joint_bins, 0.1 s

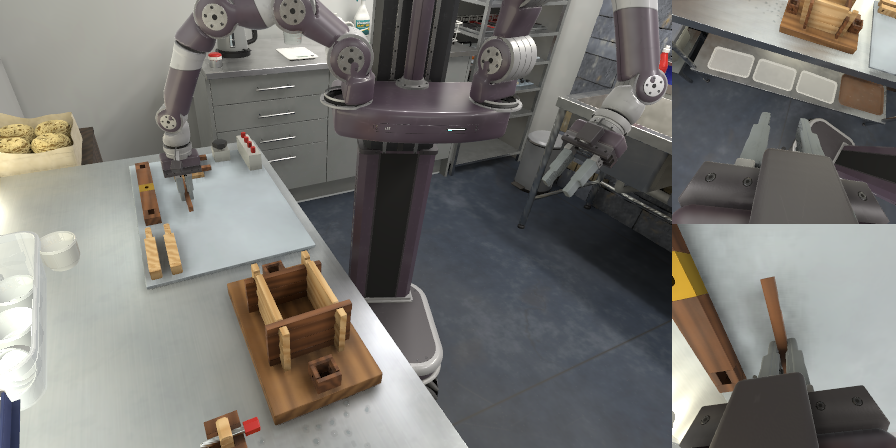R joints 89 53 31 73 1 23 69, 68 -620 44, 0 -1 -100, -37 93 -1, 11. L joints 29 4 43 106 62 49 -143, 396 204 274, 31 -59 -75, -89 -46 0, 36. Torso joints 800. Base. Camera 1088 -285 673, -81 7 -58, 5 100 4

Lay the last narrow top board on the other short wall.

121 115 132 140 128 125 123 0 128 128 128 128 128 128 128 97 128 128 128 128
